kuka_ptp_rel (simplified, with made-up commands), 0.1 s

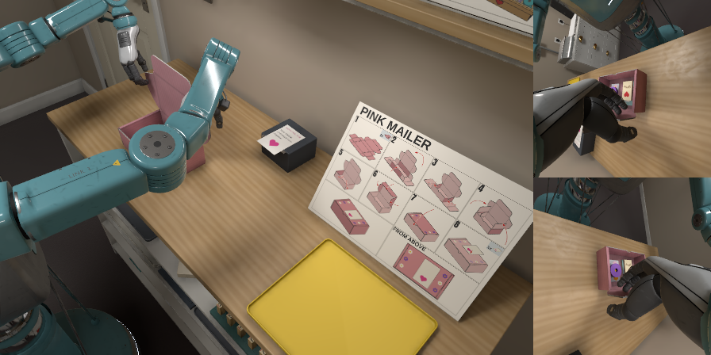R joints 97 16 -74 51 103 -89 -99, 614 -100 989, 34 -1 -94, -60 76 -23, 39, tips 15 19 124, 21 74 125, 4 74 125. L joints 90 23 -52 45 87 -105 -116, 623 226 989, 35 -1 -94, 65 73 23, 39, tips 15 -20 125, 21 -74 125, 4 -74 125. Torso joints 262. Base. Camera 157 -797 1630, 48 51 -71, 73 -69 0

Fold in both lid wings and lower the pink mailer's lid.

R: PTP_REL {A1 -0.34, A2 -0.54, A3 0.17, A4 0.76, A5 -0.42, A6 1.07, A7 1.22}
R: GRIP(39.3)
L: PTP_REL {A1 -0.39, A2 -0.65, A3 0.05, A4 0.81, A5 -0.16, A6 0.47, A7 1.16}
L: GRIP(39.4)
